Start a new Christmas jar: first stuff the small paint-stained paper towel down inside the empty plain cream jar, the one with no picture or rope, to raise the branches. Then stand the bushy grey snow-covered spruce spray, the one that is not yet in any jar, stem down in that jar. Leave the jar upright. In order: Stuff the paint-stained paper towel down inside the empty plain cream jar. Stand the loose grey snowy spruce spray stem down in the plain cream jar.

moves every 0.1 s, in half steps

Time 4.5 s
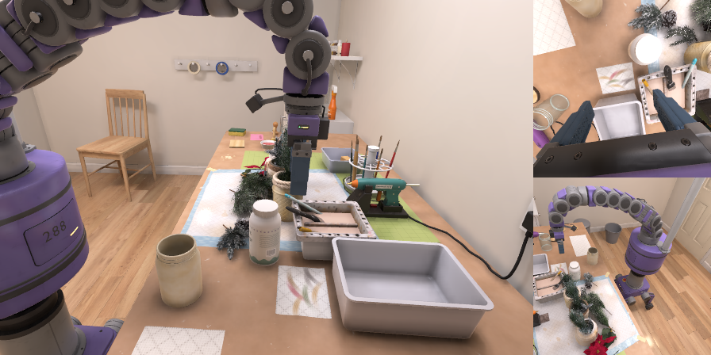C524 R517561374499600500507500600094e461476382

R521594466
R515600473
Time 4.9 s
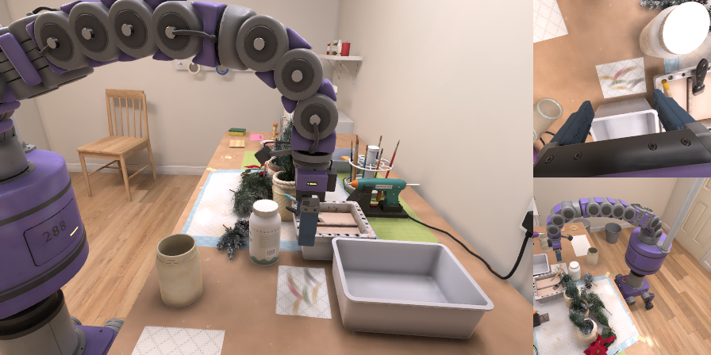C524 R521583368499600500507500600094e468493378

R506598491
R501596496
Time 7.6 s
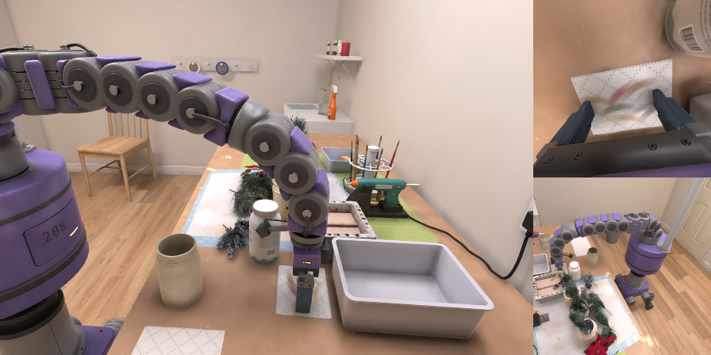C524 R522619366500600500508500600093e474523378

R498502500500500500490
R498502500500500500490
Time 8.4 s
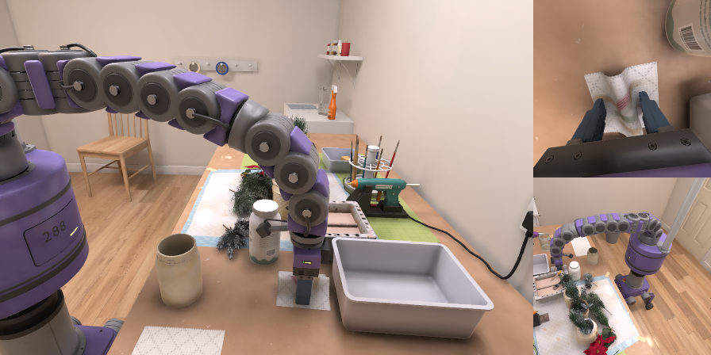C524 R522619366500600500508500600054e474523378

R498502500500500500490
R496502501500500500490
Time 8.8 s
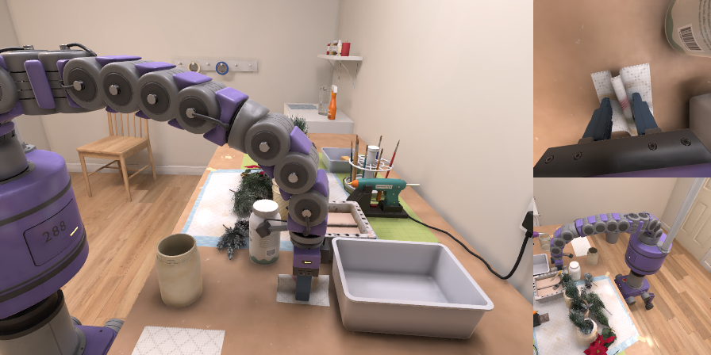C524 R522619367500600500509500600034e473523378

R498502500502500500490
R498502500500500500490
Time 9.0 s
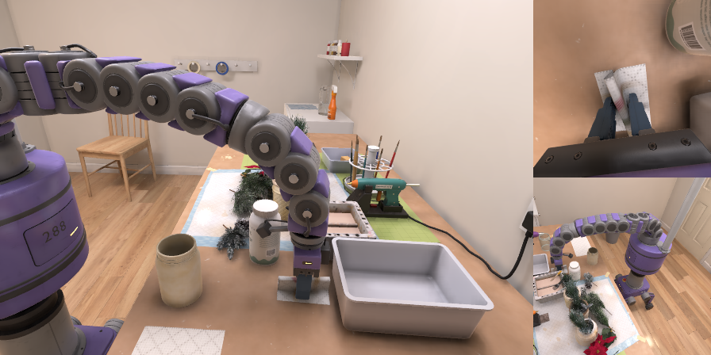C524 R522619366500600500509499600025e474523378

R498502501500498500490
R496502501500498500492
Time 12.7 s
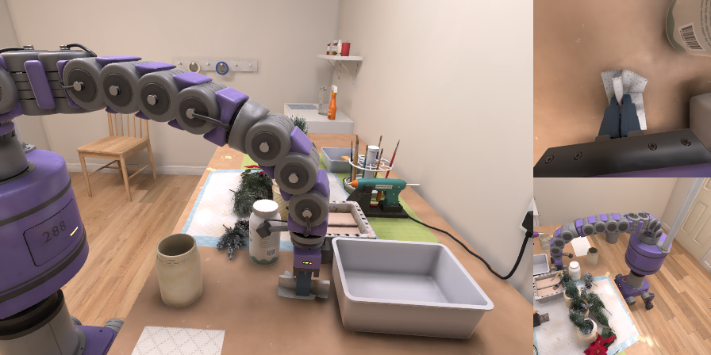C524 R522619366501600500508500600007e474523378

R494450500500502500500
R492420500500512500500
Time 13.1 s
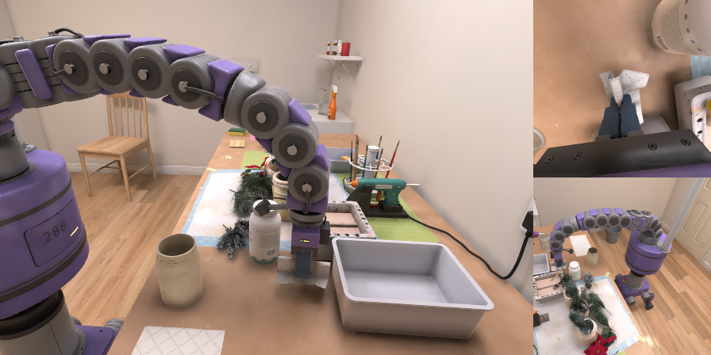C524 R521605367501600500516500599007e471509378

R472396495501532502500
R456404495500534502500
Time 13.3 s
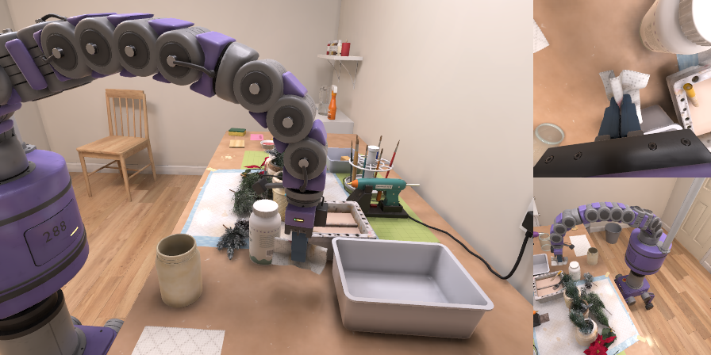C524 R518593366501600501528499596007e468499377

R437420495500534502500
R419442492500536502500
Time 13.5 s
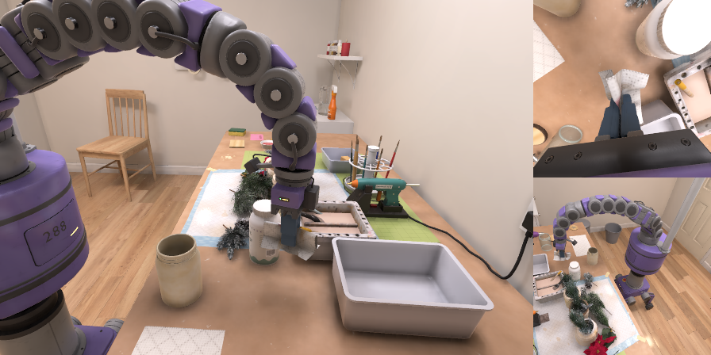C524 R512585366501600500540500592007e462489375

R409460492500538502500
R401474492502536500500
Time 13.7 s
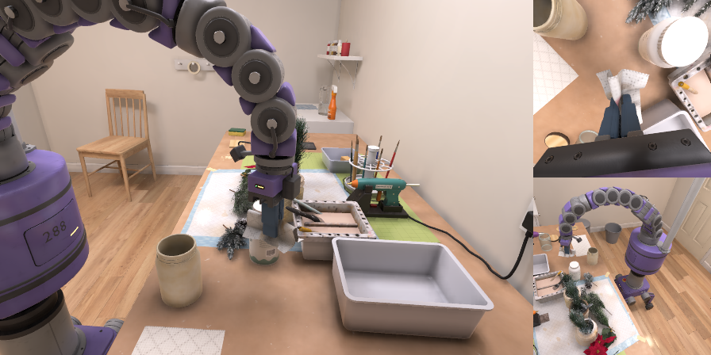C524 R503581365501600499552500585007e455481370

R394484494501534502500
R397492493501532502500
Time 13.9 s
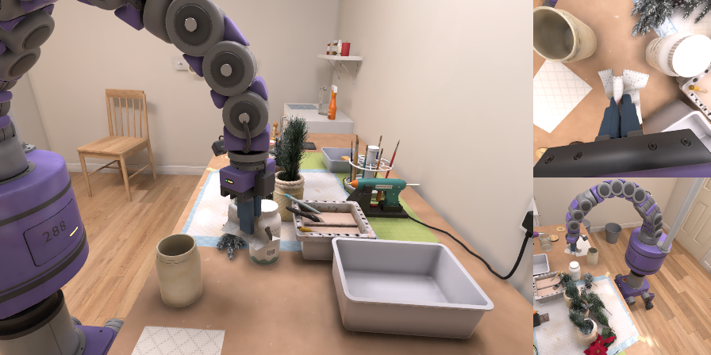C524 R494579365501600500560499580007e447474366

R405494493501528502500
R419494494501522502500e454476476
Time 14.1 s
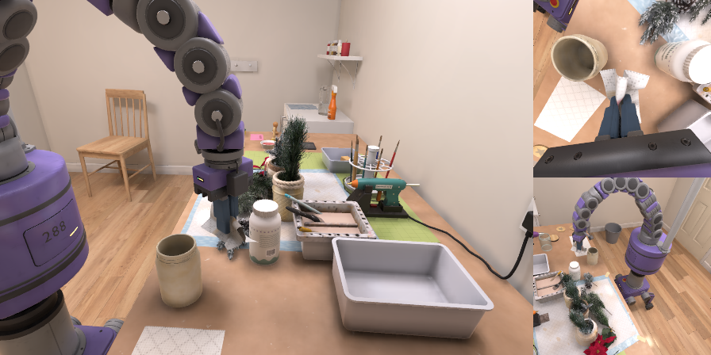C524 R481578364501600500571499571007e440470362

R439496495500518502500e466486481
R466496498500510502500e484494492
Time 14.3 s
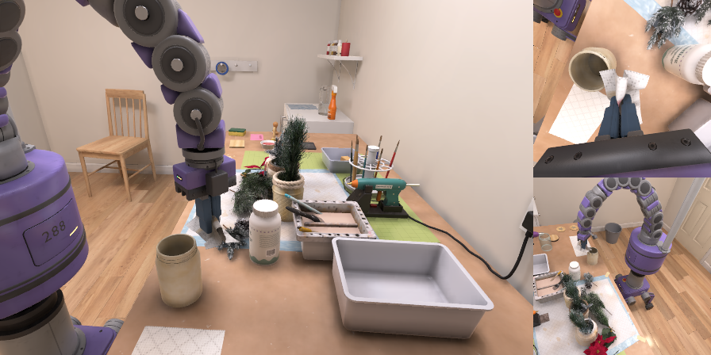C524 R474578364501600500575500566007e436468360

hold
hold
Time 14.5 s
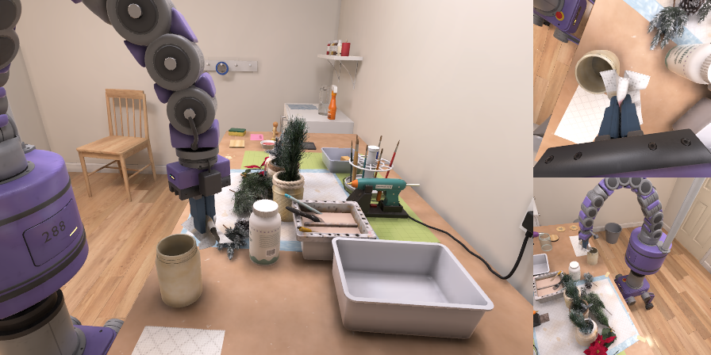C524 R473578364500600500576500565007e435468360

hold
hold
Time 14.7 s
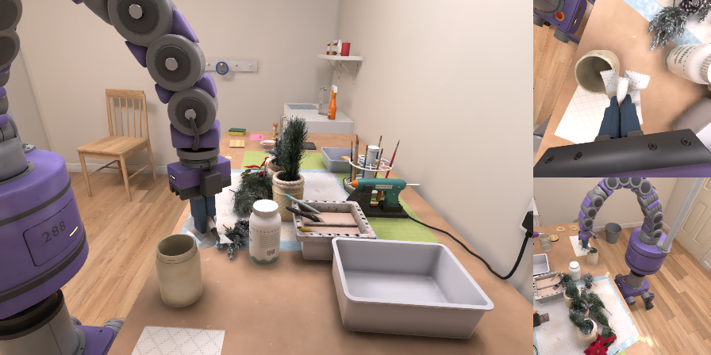C524 R473578364500600500576500565007e435468360

R477500502
R453504505
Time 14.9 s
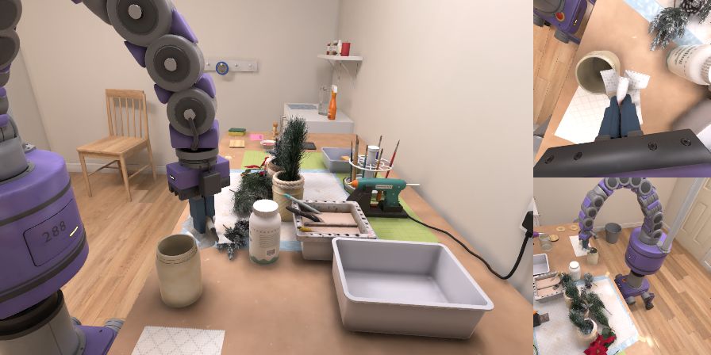C524 R471578364500600500576500565007e435467360

R437510505
R437518505
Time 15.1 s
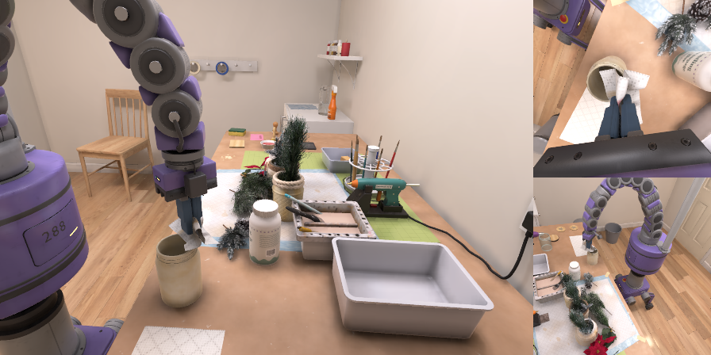C524 R465580364500600500576500565007e431466360

R451532504
R473546501
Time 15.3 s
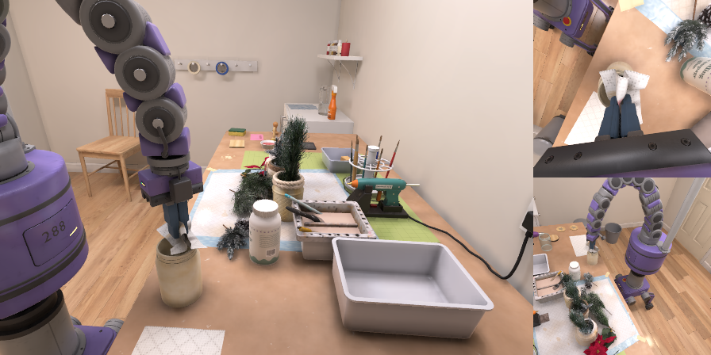C524 R459583365500600500576500565007e430467360

R489554501
R496552501
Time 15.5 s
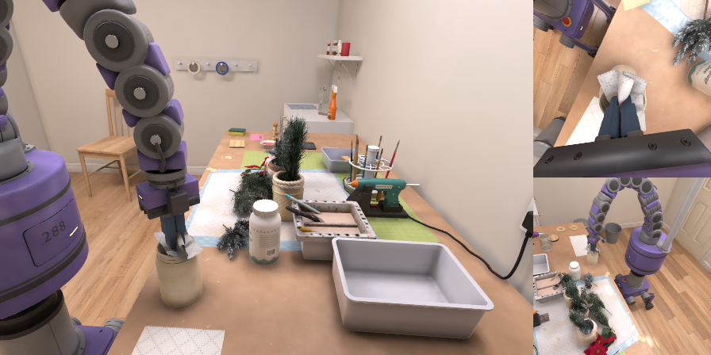C524 R458590365500600500576500565007e433472361

R498550501
R500552500
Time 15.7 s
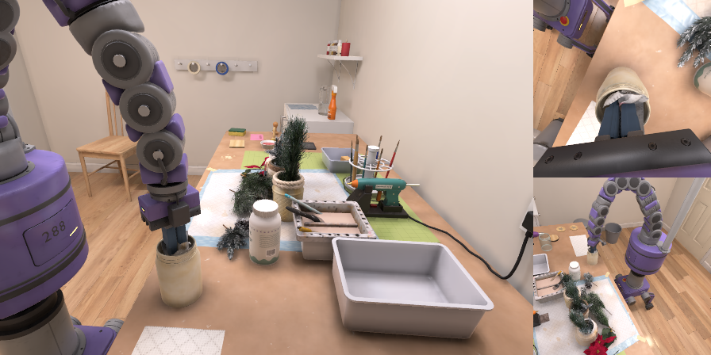C524 R458596365500600500576500565007e436476361

R500548500
R500544500
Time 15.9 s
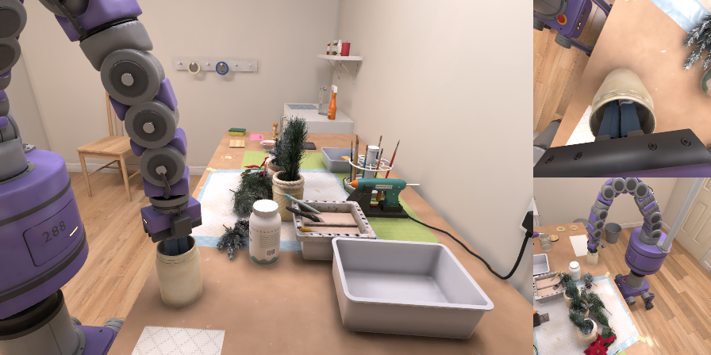C524 R458601365500600500576500565007e439481362

R498532500
R498516500500500498512
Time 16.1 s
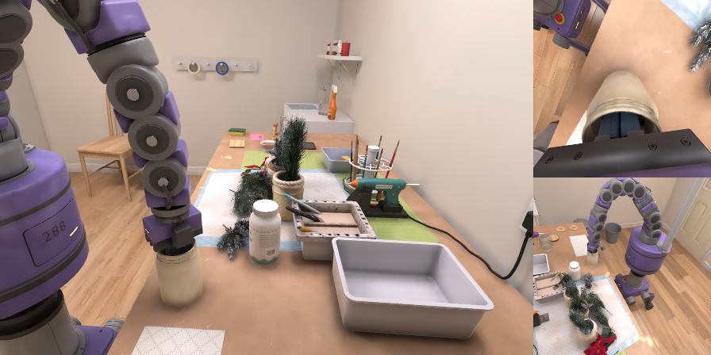C524 R458606365500600500576500565007e442485362

hold
R498498500
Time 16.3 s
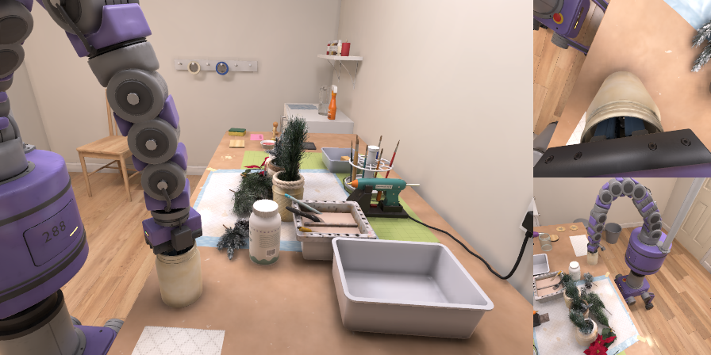C524 R458606365500600500576500565018e442485362

R500498500500500500500
hold
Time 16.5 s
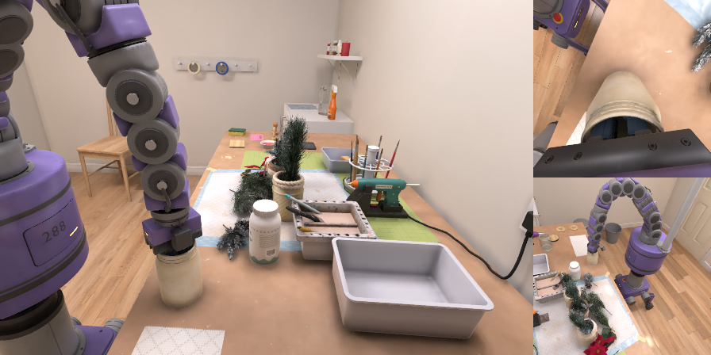C524 R458607365500600500576500565019e442485362

hold
hold
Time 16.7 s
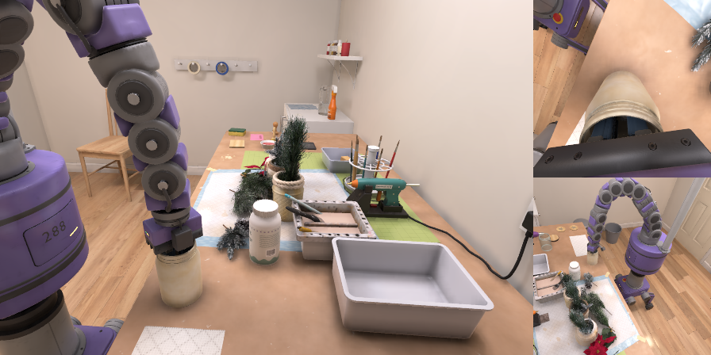C524 R458607365500600500576500565019e442485362

R498474500
R498450500
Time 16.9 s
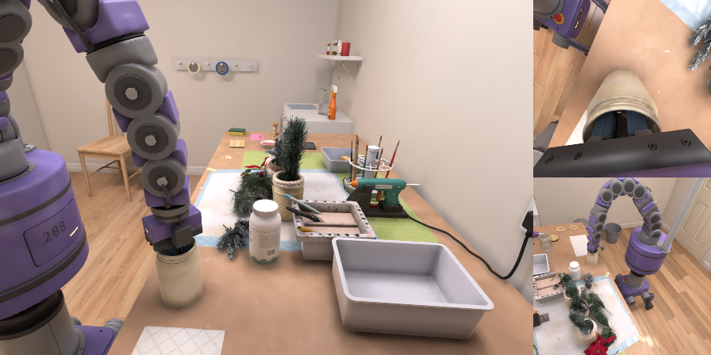C524 R458603365500600500576500565019e441484362

R496434499
R496430501
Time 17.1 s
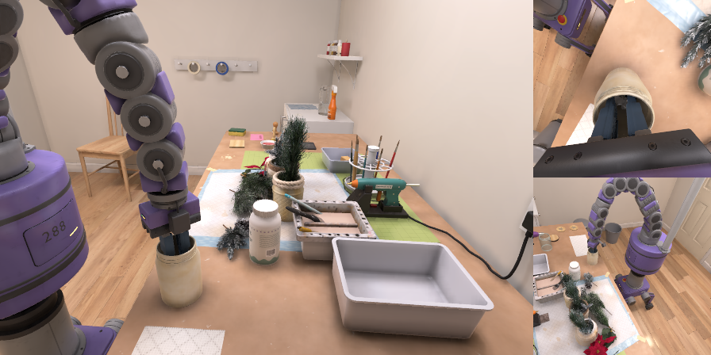C524 R458596365500600500576500565019e437478361

R500426502
R502426509501502496504e461450492
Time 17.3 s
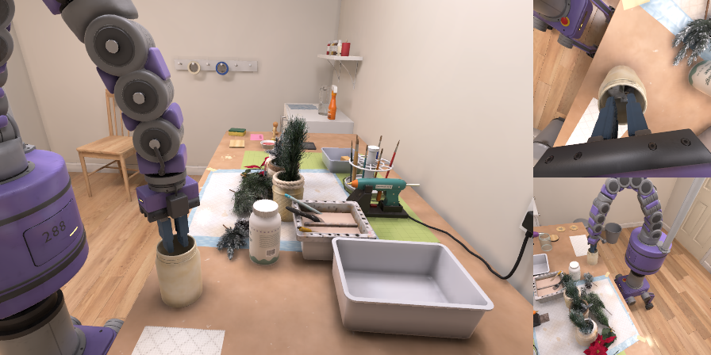C524 R458588365501600500576499565020e433471361

R510434533507504487500e457454499
R518444560512506476500e459462516
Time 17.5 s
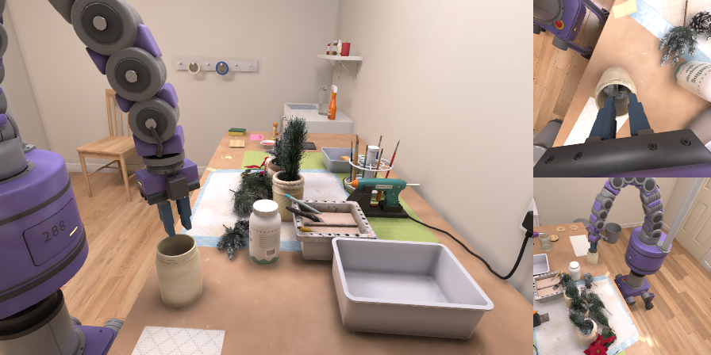C524 R460581370508600504577492563023e428466361

R522472578513506472500
R524500586516506471505
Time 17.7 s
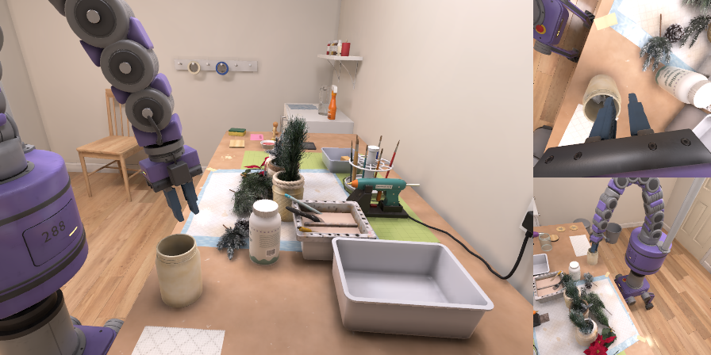C524 R462579379519598508577480561027e425463365

R528522587516506469500
R526534585516506471500
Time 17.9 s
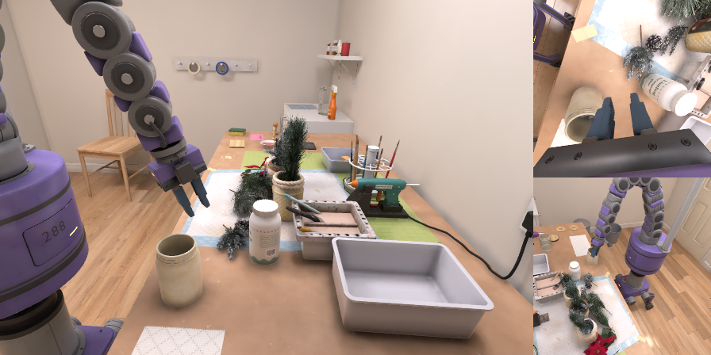C524 R466582389530595513576469557028e425465371

R525542572515506473500
R528546554513506474500
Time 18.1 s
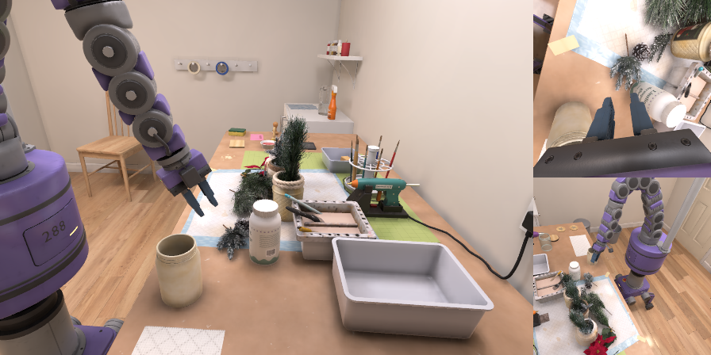C524 R469587396539591516573459554028e429470377

R520546534509504480500
R516540518508504484500
